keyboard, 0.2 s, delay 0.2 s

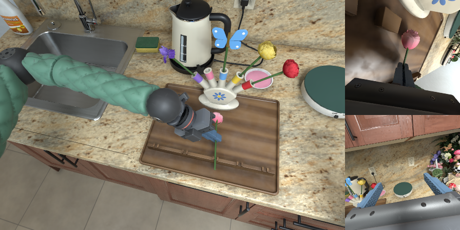R 419 278 95, 34 7 94, 94 -7 -34, 110. L 91 599 293, 69 72 -10, 71 -70 -11, 3. Camera 631, -6 84 54, 100 7 0

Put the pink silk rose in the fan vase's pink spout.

L> a2 r21 w4 i3 q1 l1 z2
